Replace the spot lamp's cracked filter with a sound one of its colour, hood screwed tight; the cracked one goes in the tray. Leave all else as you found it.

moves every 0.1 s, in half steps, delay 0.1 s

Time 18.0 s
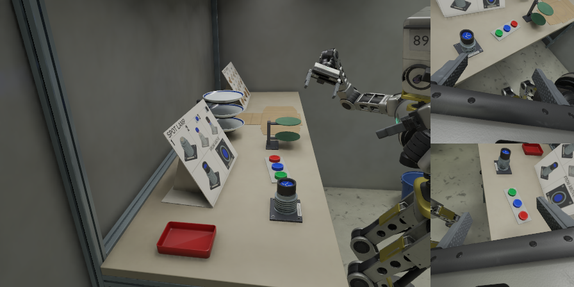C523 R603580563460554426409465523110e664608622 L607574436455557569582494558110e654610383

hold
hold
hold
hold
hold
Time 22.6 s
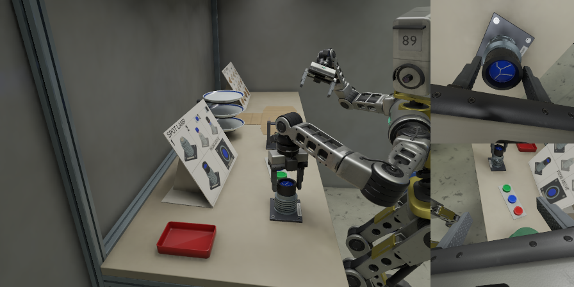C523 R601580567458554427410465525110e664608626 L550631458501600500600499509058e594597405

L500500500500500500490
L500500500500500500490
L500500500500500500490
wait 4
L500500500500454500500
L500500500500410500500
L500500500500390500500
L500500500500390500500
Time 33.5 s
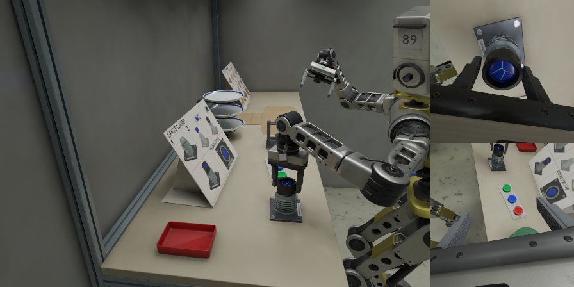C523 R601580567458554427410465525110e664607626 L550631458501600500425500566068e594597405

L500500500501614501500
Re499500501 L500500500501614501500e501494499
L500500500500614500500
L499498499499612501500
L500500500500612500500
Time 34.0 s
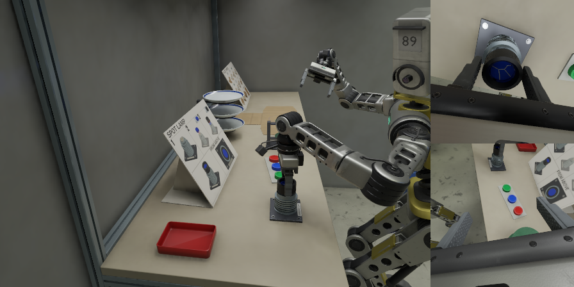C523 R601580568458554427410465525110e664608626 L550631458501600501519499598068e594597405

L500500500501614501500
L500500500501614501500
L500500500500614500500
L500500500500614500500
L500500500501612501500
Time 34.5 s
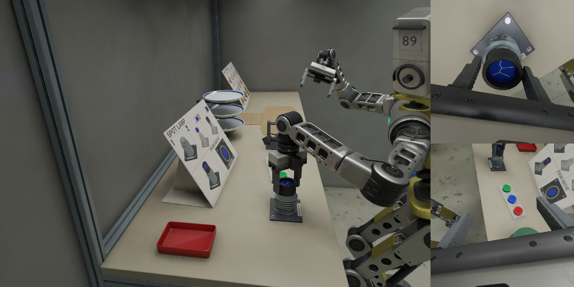C523 R601580567458554427410465525110e664608626 L550631458500600500594499533068e594597405

L500500500501612501500e504496498
L500500500500614500500
L500500500500614500500
L500500500500614500500
L500500500500612500500
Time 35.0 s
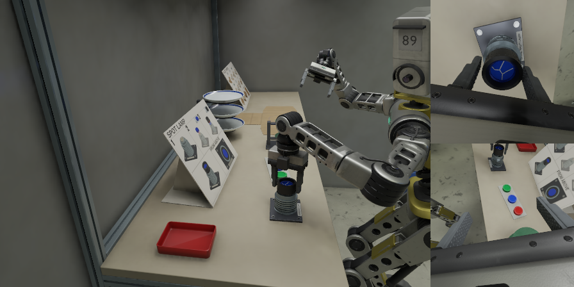C523 R601580568458554427410465525110e664607626 L550631458500600501576500435068e594597405

L500500500500612500500
L500500500501614501500
L500500500501614501500
L500500500500610500500e503496500
L500500500500598500500
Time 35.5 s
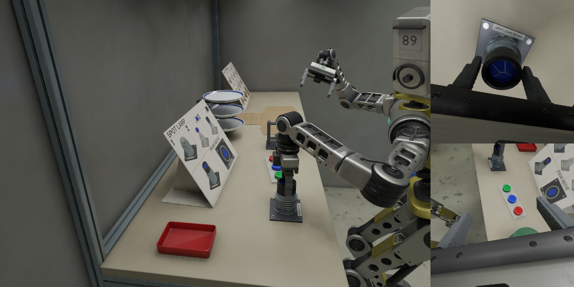C523 R601580567458554427410465525110e664607626 L550631458500600501472501404068e594597405

L500500500500578500500
L500502500500546500500
L500500500
hold
L500500500500500500460
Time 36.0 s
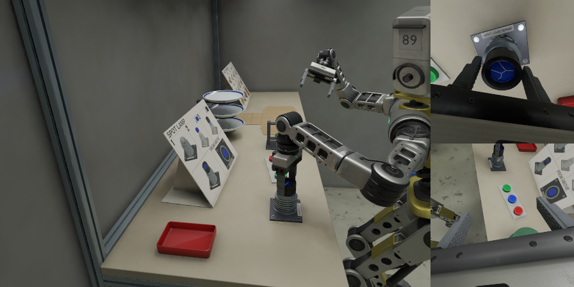C523 R601580568458554427410465525110e664607626 L550631458501600501439501421068e594597405

L500500500500500500460
L500500500500498500460
L500500500500498500490
L500500500500500500490
L500500500500500500490
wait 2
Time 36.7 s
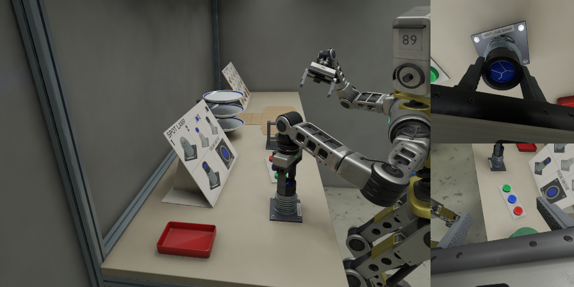C523 R601580568458554427410465525110e664607626 L550631458501600501439501420058e594597405

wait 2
L500500500500454500500
L500500500500408500500
L500500500500388500500
L500500500500386500500
L500500500499386499500
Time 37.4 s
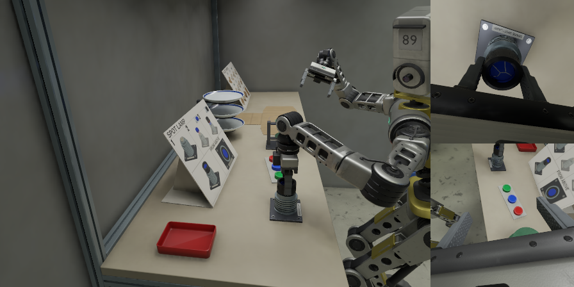C523 R601580568458554427410465525110e664607626 L550631458500600501499501400058e594597405

L500500500499388499500
L500500500499388499500
Re501500501 L500500500499386499500e500494500
L500500500500386497500
L500500500500386497500
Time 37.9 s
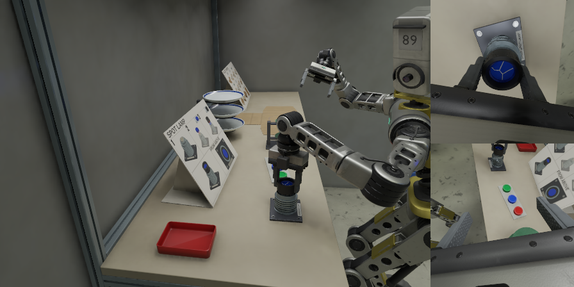C523 R601580567458554427410465525110e664607626 L550631458499600501586501449058e594597404

L500500500500386497500
L501500499500386497500
L501500499500386497500
L501500499500386497500
L500500500500388497500
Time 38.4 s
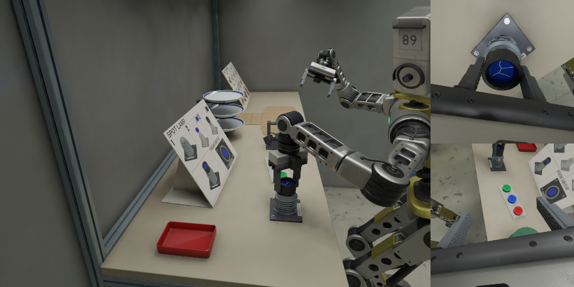C523 R601580568458554427410465525110e664607626 L550630458499600500587501549058e594597405

L500500500503388497500
Re501500501 L500500500503386497500e501494499
Re494502497 L500500500503386497500
L500500500501386499500
L500500500501386499500
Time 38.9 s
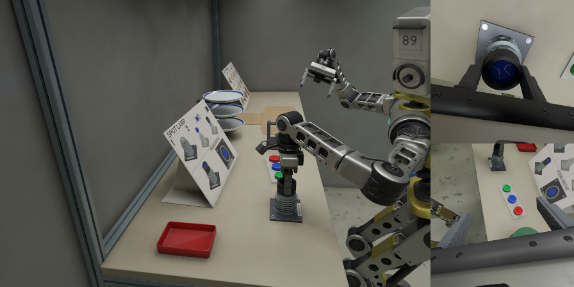C523 R601580568458554427410465525110e664607626 L550630458500600499502501600058e594596405

L500500500503386500500
L500500500503386500500
L500500500503388500500
L500500500503388500500
L500500500503386500500e506496497
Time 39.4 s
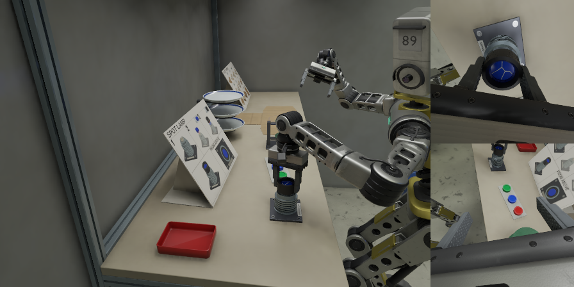C523 R601580568458554427410465525110e664608626 L550630458500600500415500552058e594597405

L500500500503388500500
L500500500501402501500
L500500500500422500510
L500500500500454500500
hold
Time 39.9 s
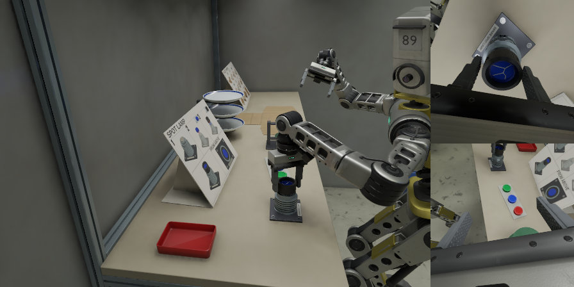C523 R601580567458554427410465525110e664608626 L550630458501600500405501469068e594597405

L500500500501498501500
L500500500501508501500
L500500500500548500500
L500500500500588500500
L500500500500608500500
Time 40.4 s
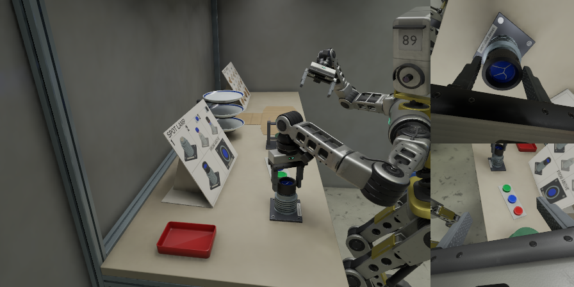C523 R601580568458554427410465525110e664608626 L550630458500600500401500489068e594597405

L500500500501614501500
L500500500501614501500e501496501
L500500500500614500500
L500500500500614500500
L500500500501612501500
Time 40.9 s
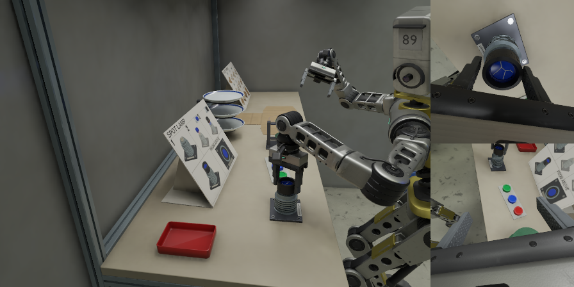C523 R601580567458554427410465525110e664607626 L550630458501600501440500580068e594597405

L500500500501612501500
L500500500500614503500
L499500501499614501500
Re501500501 L500500500500614500500e500494500
L500500500500614500500
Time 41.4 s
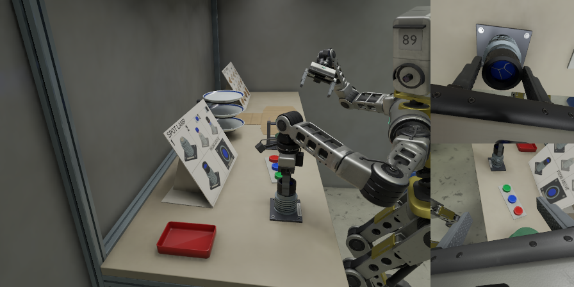C523 R601580568458554427410465525110e664607626 L550630458500600500539500592068e594597405

L500498500501612501500
L500500500500612500500
L500500500500614500500
L500500500501614501500
L500500500501614501500
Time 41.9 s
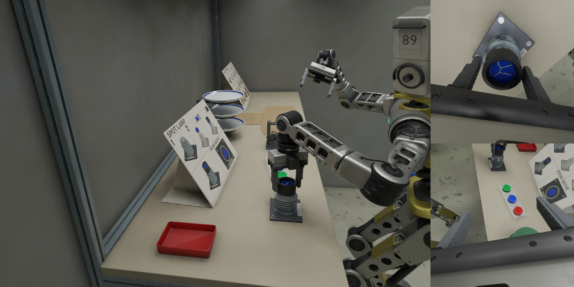C523 R601580568458554427410465525110e664607626 L550630458500600500599500512068e594597405

L500500500500612500500
L500500500500612500500
L500500500500614500500
L500500500500614500500
Re501500501 L500500500500612500500e501494499
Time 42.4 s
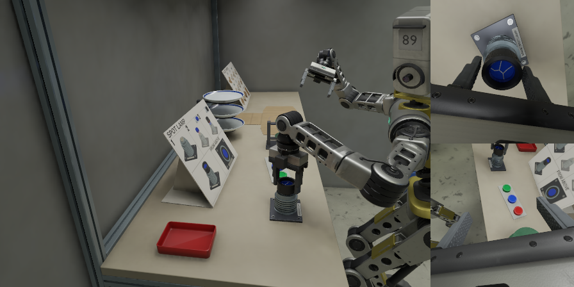C523 R601580567458554427410465525110e664607626 L550630458500600501561500420068e594597405

L500500500500612500500
L500500500501614501500
L500502500501612501500
L500500500500598500500
L500500500500578500500
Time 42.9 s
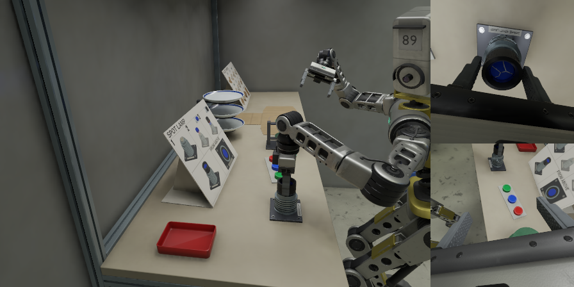C523 R601580567458554427410465525110e664607626 L550630458500600501464501407068e594597405

L500500500500546500500
hold
hold
L500500500500500500460
L500500500500500500460
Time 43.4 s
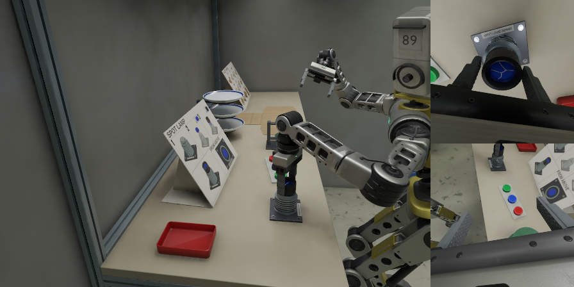C523 R601580568458554427410465525110e664607626 L550630458501600501439501421065e594597405

L500500500500500500460
L500500500500498500490
L500500500500498500490
L500500500500500500490
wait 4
L500500500500454500500
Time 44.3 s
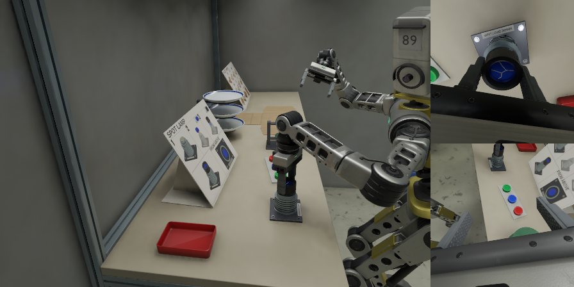C523 R601580568458554427410465525110e664607626 L550630458500600501439501421058e594597405

L500500500500410500500
L500500500500390500500
L500500500500390500500
L500500500499388499500
Re501500501 L499500499499388499500e500494500
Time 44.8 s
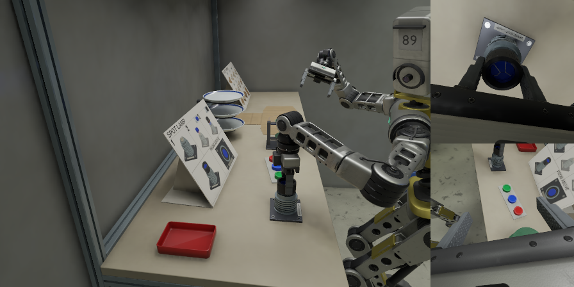C523 R601580568458554427410465525110e664607626 L550630458500600501508501400058e594597405

Re493506496 L499500499499388499500
L499500499499390499500
L500500500500390497500
L500500500500388497500
L500500500500388497500
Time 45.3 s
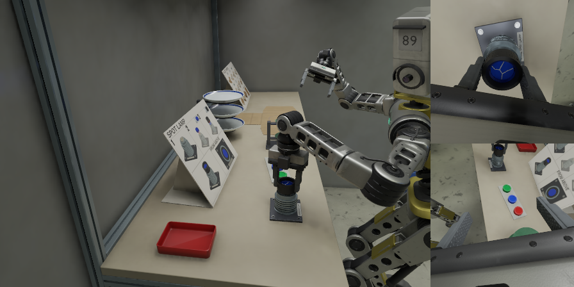C523 R601580567458554427410465525110e663608626 L550630458499600501589501454058e594597405

L501500499500388497500
L501500499500388497500
L501500499500390497500
L500500500501390499500e501494501
L500500500501388499500
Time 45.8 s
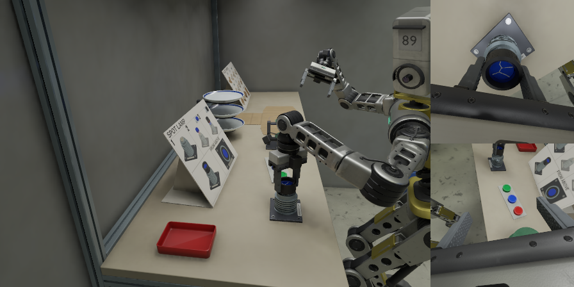C523 R601580568458554427410465525110e664608626 L550630458499600500579501561058e594597405

L500498500503388497500
L501498499503388497500
L500496500501390499500
L500496500501390499500
L500494500503388500500
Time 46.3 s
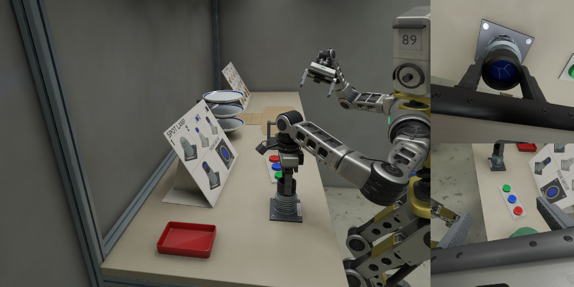C523 R601580568458554427410465525110e664608626 L550630458500600499499501600058e594597405

L500494500503392500500
L500492500503418500500
L500494500501450499500
L500500500499476499500
hold
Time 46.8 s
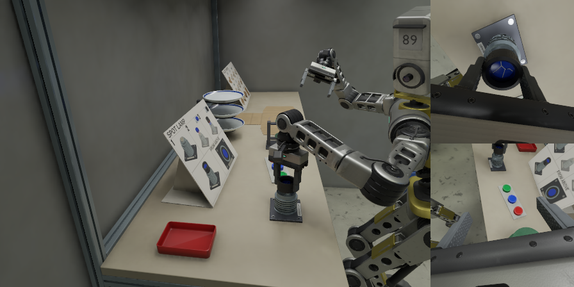C523 R601580567458554427410465525110e664608626 L550629458500600501426500567058e594597405

L503500500500500500500
hold
L500498500
L500486500500504500500
L499472499500510500500
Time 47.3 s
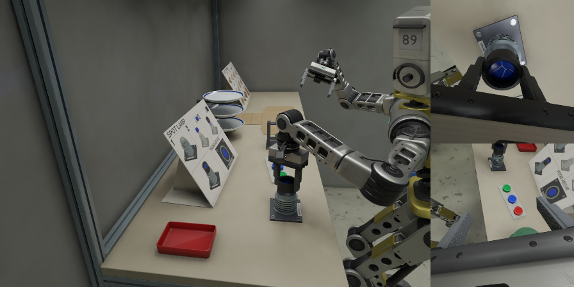C523 R601580567458554427410465525110e664608626 L550629458500600500425500566058e594597405

L500458489500518500500e499486504
L499452475500526500500
L499464449500532500500
L498486429500534500500
L497500419500536500500
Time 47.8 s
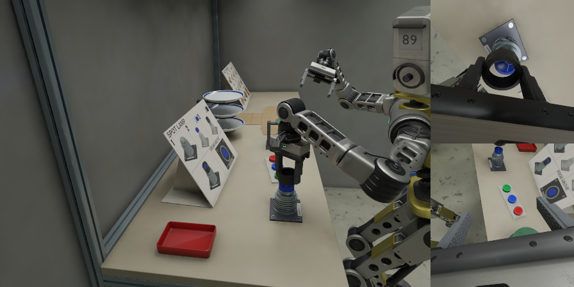C523 R601580568458554427410465525110e664608626 L550619452501600500439500579058e595595404

L497504419500538500500
L497510425500538500500
L498520432499538501500
L499532443499538501500
L499542455500538500500e531510482
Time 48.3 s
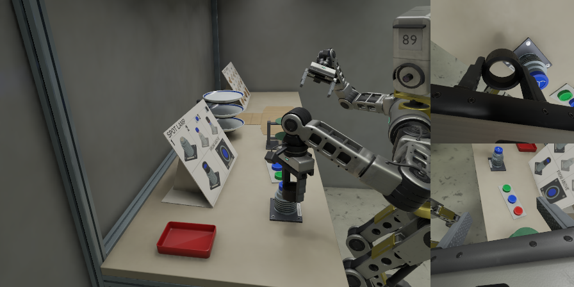C523 R601580568458554427410465525110e664608626 L549622430500600500472500596058e606596396

L499554469500538500500e528512485
L500564480500538500500e525510485
L500574492500536500500e522506488
Re501500499 L500578497501536501500e518506492
L500572500501530501500
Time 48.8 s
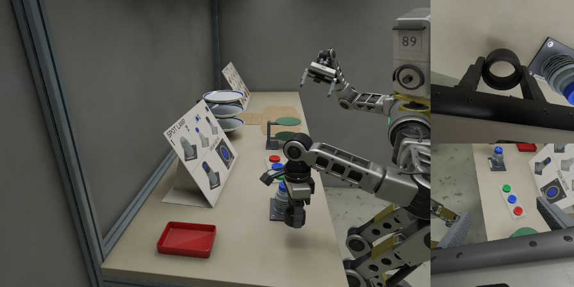C523 R601580568458554427410465525110e663608626 L549637424501600500503499600058e611598393

L500556500500520503500
L500538500
L500518500500502500522
L500508500
hold
